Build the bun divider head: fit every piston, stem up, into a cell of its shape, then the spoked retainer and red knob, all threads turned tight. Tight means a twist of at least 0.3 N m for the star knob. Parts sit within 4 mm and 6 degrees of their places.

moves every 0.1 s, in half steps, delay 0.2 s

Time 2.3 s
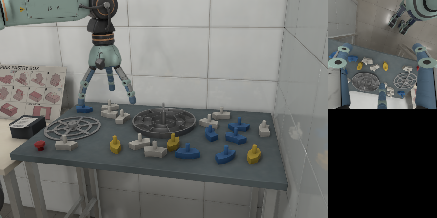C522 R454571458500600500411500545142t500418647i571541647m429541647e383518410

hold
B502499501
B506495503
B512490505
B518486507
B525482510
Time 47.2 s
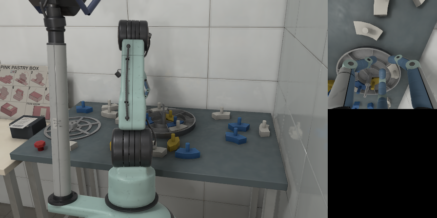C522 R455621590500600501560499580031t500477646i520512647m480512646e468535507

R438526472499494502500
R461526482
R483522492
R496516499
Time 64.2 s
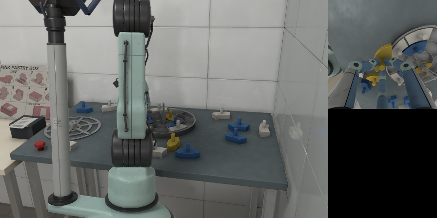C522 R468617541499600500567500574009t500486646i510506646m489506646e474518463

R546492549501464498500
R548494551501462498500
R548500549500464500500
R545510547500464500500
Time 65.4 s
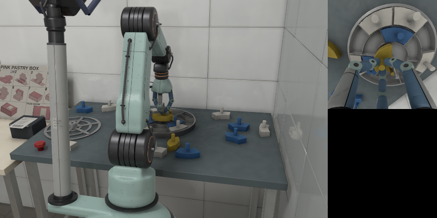C522 R490627564499600501519500598009t500486646i510506646m489506646e477525488

hold
R500500500
hold
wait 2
R501504502499502498500
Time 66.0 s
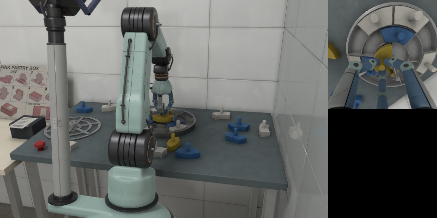C522 R490628564499600501519499598009t500486646i510506646m489506646e478525488

R499508504499504498500
R499512502
R500514500
R500518500
R500522500
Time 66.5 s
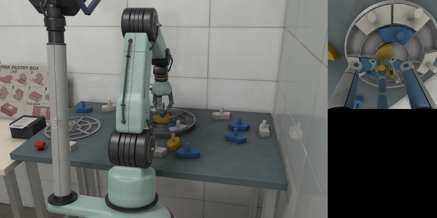C522 R490630565500600500521500598009t500486646i510506646m489506646e478526490

R500520500
R500514500
hold
R500502500
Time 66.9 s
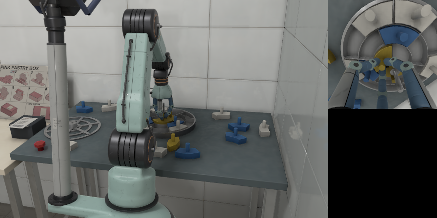C522 R490634565500600500521500598009t500486646i510506646m489506646e478527492

hold
hold
R500500500t500508496i489493494m511493494
R500502500t500503499i496498498m504497498
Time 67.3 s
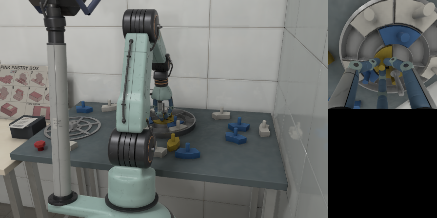C522 R490634565500600501521499598011t500485646i511506646m488507646e478527492

R500500500t500499500i501501500m499501500
R500498500t500497500i503502500m497502500
R500488500t500495500i504502500m496503500
R502472499t500491500i509505500m492505500
R507446496t500494500i507504500m494504500
R517426493500496500500m496502500
R535420484500486500500
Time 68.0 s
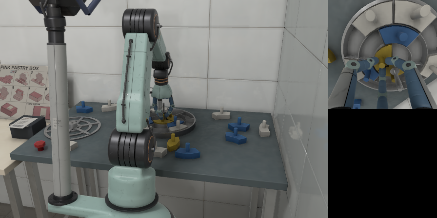C522 R490630565500600501521499598025t500478646i517509646m483510646e478525489

R555428475500478500500t500500501i501501501
R573452466500474500500
R586478460498472499500
R592498459498472499500
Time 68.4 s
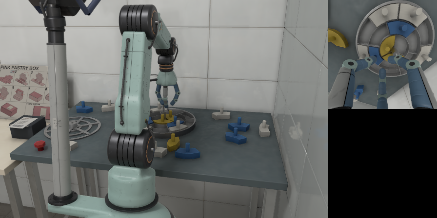C522 R499614561500600502509499600030t500477647i520512646m480512646e478522481

R593510456500472500500
R593516454500472500500
R592516457499472498500
R594516458499472498500
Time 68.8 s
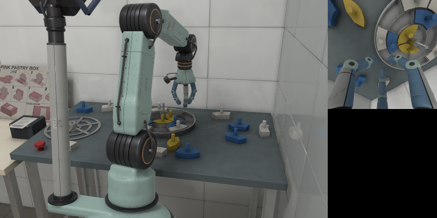C522 R519614551499600501487499599030t500477647i521512647m480512646e480522480

R595516455499470498500
R593516456498472499500
R592518457498472499500
R592520459499472498500
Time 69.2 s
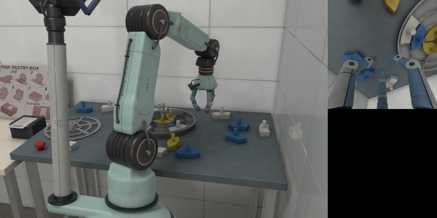C522 R539617542499600501466499594030t500477647i521512647m480512646e487524482

R586524460499474498500
R573530466499480498500
R557534473499488498500
R535530484
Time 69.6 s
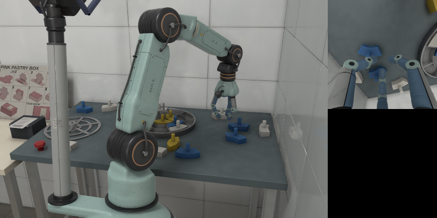C522 R559622533499600500449499586030t500477647i521512647m480512646e496528485

R514522492
R503514497
R500508500
hold
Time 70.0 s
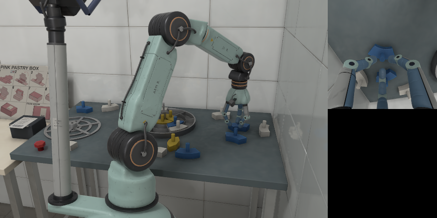C522 R565628530499600500446499584030t500477647i521512647m480512646e500529487

hold
hold
R500516500t500506500i495497500m503498501
R501530502
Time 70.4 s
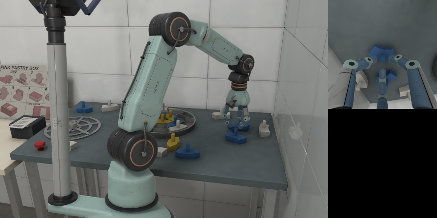C522 R565629530500600500446500584030t500477647i521512647m480512646e500529487

R501534502t500506500i495497500m504497500
R498530501t500506500i495497500m505497500
R498520501t500506500i495497500m505497500
R500506500t500506500i495497500m505497500
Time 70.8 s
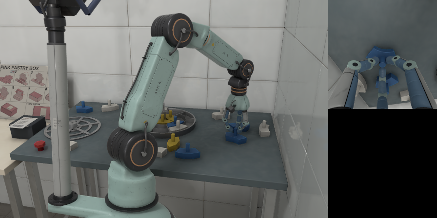C522 R565635530500600500446500584018t500484647i515509647m484509647e502531488

Rt500500499i494497499m505497499
Rt500504498i495497498m504498498
Rt500509496i490494494m510494494
Rt500514493i485491490m516492490
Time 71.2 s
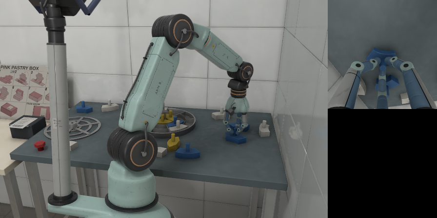C522 R565636530500600500446500584012t500486647i512507648m487507648e502531489

Rt500514492i483490488m517491489
R497490503i483490489
R490478509
R470468525499506498500t500513494
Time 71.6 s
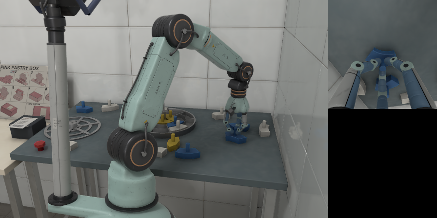C522 R565635530500600500446500584009t500489646i511506647m488507646e502531488

R450466542500516500500
R437470554500524500500
R431476562500530500500
R423482566501532502500
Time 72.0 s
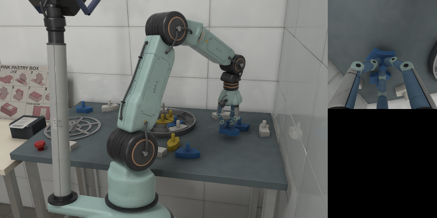C522 R555629538500600500455500589009t500489647i511506647m488507646e496529488

R423486566501532502500
R422488567501534502500
R423488566502532501500
R423486566502532499500
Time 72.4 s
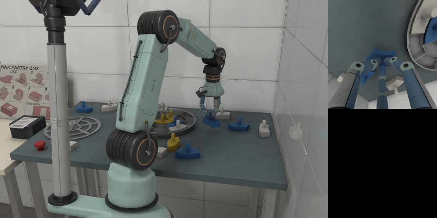C522 R539625553500600500478500598009t500489647i511506647m488507646e490528490

R423486566501534502500
R423492566501534502500
R427498563501532502500
R435506555501524502500
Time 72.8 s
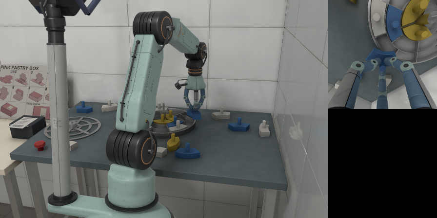C522 R522623567500600500503500600009t500489647i511506647m488507646e487529494

R448514544502514501500
R469518528
R487518512500502500500
R497516503
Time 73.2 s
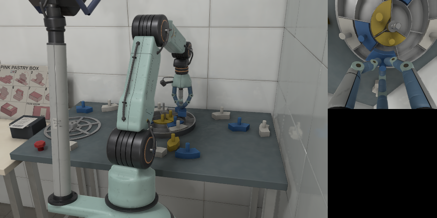C522 R511625576500600500515500599009t500489647i511506647m488507646e485532499

R500510500
R500504500502500501500
hold
R500500500
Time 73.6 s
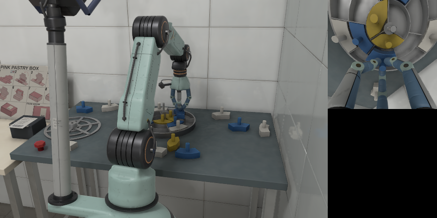C522 R510627577499600500515500599009t500489647i511506647m488507646e485533501

hold
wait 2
R500504500498500501500
R500508500
R500512500498500501500
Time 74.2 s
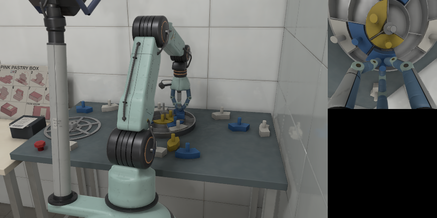C522 R510628577499600500515500599009t500489647i511506647m488507646e485533501

R499514498
R500520500
R500522500
R500520500t500513493m516490490
